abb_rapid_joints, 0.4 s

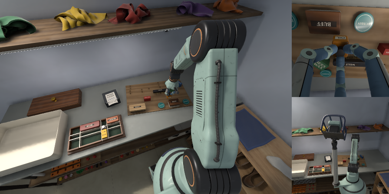R joints 18 37 103 2 35 -73, 480 -159 120, 1 -1 -100, 59 80 0, 14, tips 0 -15 146, 13 7 146, -14 8 146. Torso joints 321. Base. Head -19 53. Camera 39 186 765, 57 -19 -80, -32 -95 0
MoveAbsJ [18.0,37.1,103.0,1.6,35.5,-72.8], vmax, fine, tool0;
g_MoveTo 14.2;
Set_thumb [0.0,-15.0,146.3];
Set_index [12.6,7.4,146.2];
Set_middle [-13.6,7.9,146.1];
Set_torso [321.2];
Set_base [0.0,0.0,0.0];
Set_head [-18.5,52.8];

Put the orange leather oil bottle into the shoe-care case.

MoveAbsJ [4.6,33.6,110.1,0.2,32.0,-59.8], vmax, fine, tool0;
g_MoveTo 0.6;
Set_thumb [0.0,-3.6,140.7];
Set_index [-1.8,-1.3,137.7];
Set_middle [0.7,-0.7,137.7];
